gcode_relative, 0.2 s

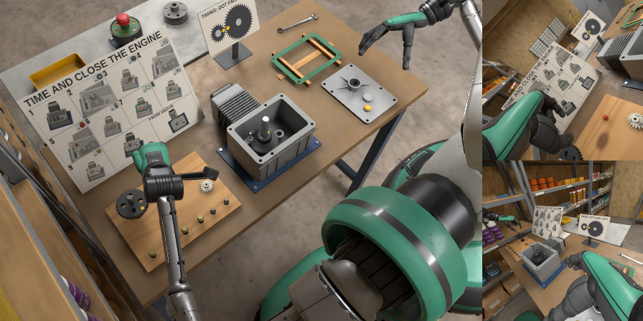R 370 -306 1128, -30 64 -71, 91 42 0, 96, tips 15 -12 123, 21 106 124, 4 106 125, -13 107 122, -28 104 102. L 501 320 1055, 25 5 -97, -90 39 -22, 18, tips 15 -23 125, 15 -70 125, 6 -44 74, -10 -40 66, -21 -40 59. Base. Camera 5 471 1926, 39 -32 -87, -63 -78 0

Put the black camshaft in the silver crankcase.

T2 G91 G1 X6.2 Y37.2 Z-10.0 A-0.9 B5.6 C0.8 S19.1
